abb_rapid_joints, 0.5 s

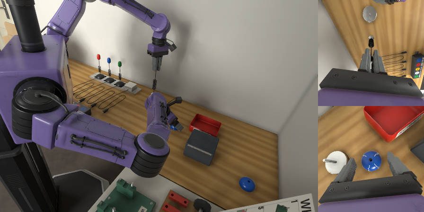R joints 75 34 86 103 15 74 51, 584 -56 29, 63 13 -76, 20 -98 0, 84. L joints 150 6 23 88 4 -79 152, 532 139 244, 0 0 -100, -97 -26 0, 10. Torso joints 666. Base. Camera 194 -675 627, 35 74 -57, 93 -35 11
T_ROB_R: MoveAbsJ [74.8,34.1,85.6,103.1,15.3,74.5,51.1], vmax, fine, tool0;
T_ROB_R: g_MoveTo 84.2;
T_ROB_L: MoveAbsJ [150.0,6.3,23.3,87.9,4.4,-79.2,152.3], vmax, fine, tool0;
T_ROB_L: g_MoveTo 10.2;
Set_torso [665.7];
Set_base [0.0,0.0,0.0];

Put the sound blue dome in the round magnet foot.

T_ROB_R: MoveAbsJ [86.4,43.5,89.4,108.8,23.9,86.0,46.9], vmax, fine, tool0;
T_ROB_L: MoveAbsJ [150.1,6.3,23.4,88.0,4.4,-79.1,152.3], vmax, fine, tool0;
T_ROB_L: g_MoveTo 0.0;
Set_base [0.4,0.0,0.0];
